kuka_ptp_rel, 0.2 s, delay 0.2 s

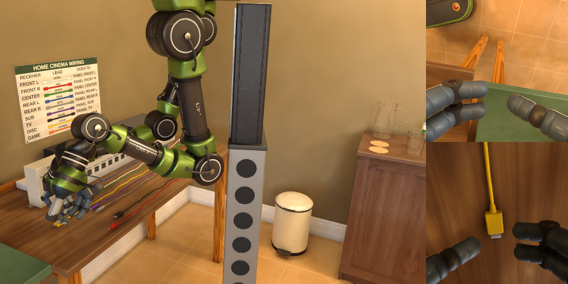R joints -36 17 69 -32 -64 -112, 537 61 44, -2 10 -100, -93 37 5, 29, tips 0 -24 129, 12 22 130, -12 23 130. L joints 35 -19 142 -18 -87 -144, 313 405 243, 12 -6 -99, 30 96 -2, 18, tips 0 18 129, 12 -17 131, -12 -17 131. Torso joints 737. Base. Camera -78 1144 726, 6 -94 -33, -100 -7 3

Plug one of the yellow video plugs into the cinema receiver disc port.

R: PTP_REL {A1 0.03, A2 0.28, A3 -2.80, A4 -0.79, A5 2.32, A6 1.60}
R: GRIP(20.4)
R: SET_thumb({thumb_x 0.0, thumb_y 3.0, thumb_z -0.8})
R: SET_index({index_x 0.0, index_y -2.0, index_z -1.0})
R: SET_middle({middle_x 0.0, middle_y -2.5, middle_z -1.1})
L: GRIP(17.7)
